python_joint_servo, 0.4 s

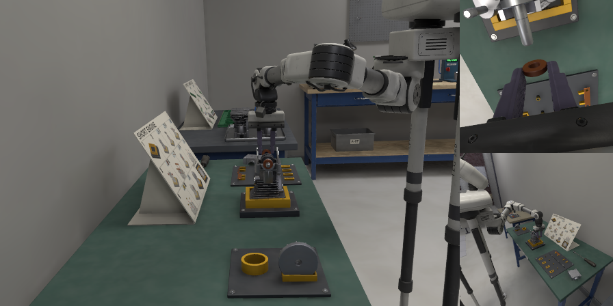R joints -53 106 89 127 77 81 17, 615 -80 977, 1 -1 -100, 100 -1 1, 27. Torso joints 668. Base. Camera 666 1247 1290, 5 -97 -23, -100 -4 -4
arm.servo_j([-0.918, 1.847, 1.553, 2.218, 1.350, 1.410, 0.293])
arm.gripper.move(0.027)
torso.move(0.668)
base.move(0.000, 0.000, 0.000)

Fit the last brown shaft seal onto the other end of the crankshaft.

arm.servo_j([-0.958, 1.843, 1.556, 2.222, 1.356, 1.413, 0.327])
arm.gripper.move(0.000)
